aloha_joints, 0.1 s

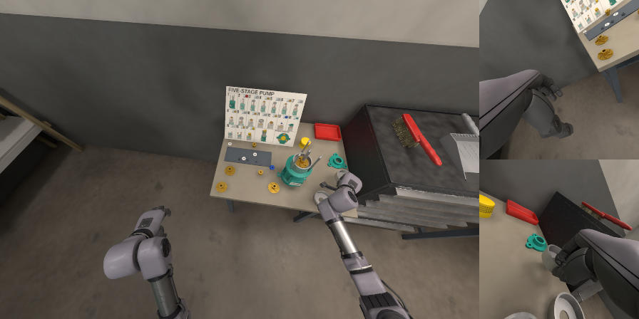R joints -10 26 96 -29 -59 75, 436 -535 840, 21 -28 -94, 55 -76 35, 0, tips 15 41 124, 21 55 125, 5 54 126, -12 41 58, -27 38 53. L joints -15 -8 140 -7 -88 -9, 346 262 915, -1 6 -100, -100 2 1, 59, tips 15 -10 125, 24 -84 126, 5 -84 125, -14 -85 122, -36 -84 109. Torso joints 478. Base. Camera 225 -9 1574, 48 -7 -87, -14 -99 0
[-0.261, -0.134, 2.444, -0.117, -1.542, -0.151, 0.62, 0.015, -0.010, 0.125, 0.024, -0.084, 0.126, 0.005, -0.084, 0.125, -0.014, -0.085, 0.122, -0.036, -0.084, 0.109, -0.180, 0.457, 1.668, -0.508, -1.028, 1.317, 0.00, 0.015, 0.041, 0.124, 0.021, 0.055, 0.125, 0.005, 0.054, 0.126, -0.012, 0.041, 0.058, -0.027, 0.038, 0.053, 0.478, 0.000, 0.000, 0.000]

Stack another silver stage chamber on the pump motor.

[-0.261, -0.136, 2.443, -0.118, -1.541, -0.153, 0.62, 0.015, -0.009, 0.125, 0.024, -0.084, 0.126, 0.005, -0.084, 0.125, -0.014, -0.085, 0.122, -0.036, -0.084, 0.109, -0.182, 0.459, 1.830, -0.456, -1.123, 1.191, 0.00, 0.021, 0.078, 0.103, 0.019, 0.033, 0.114, 0.005, 0.034, 0.113, -0.012, 0.042, 0.056, -0.027, 0.039, 0.052, 0.478, 0.000, 0.000, 0.000]
